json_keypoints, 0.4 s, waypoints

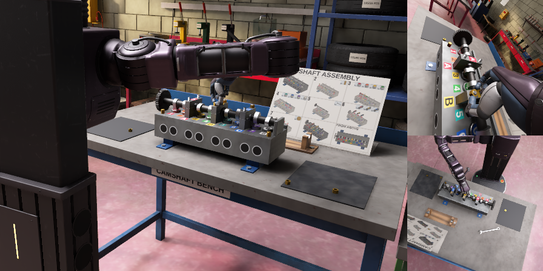R 460 -214 162, 0 0 -100, 76 65 0, 9, tips 15 24 90, 15 55 92, 5 37 62, -9 34 55, -18 33 50. Base. Camera -676 -611 445, 89 34 -31, 37 -93 5
{"arm": {"points": [460.4, -214.1, 282.1, 448.7, -223.5, 162.1, 471.0, -204.6, 162.0], "thumb": [14.8, 24.0, 90.2], "index": [14.5, 55.0, 91.8], "middle": [5.3, 36.5, 62.1], "ring": [-8.5, 34.4, 55.1], "little": [-17.7, 32.6, 50.0]}, "base": [0.0, 0.0, 0.000]}

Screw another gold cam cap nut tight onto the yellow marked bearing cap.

{"arm": {"points": [459.5, -214.7, 282.1, 447.2, -221.4, 162.0, 472.5, -206.6, 162.2], "thumb": [15.0, 23.6, 90.1], "index": [14.3, 54.9, 91.4], "middle": [5.3, 36.6, 61.8], "little": [-17.8, 32.7, 49.7]}, "base": [0.0, -0.1, 0.000]}
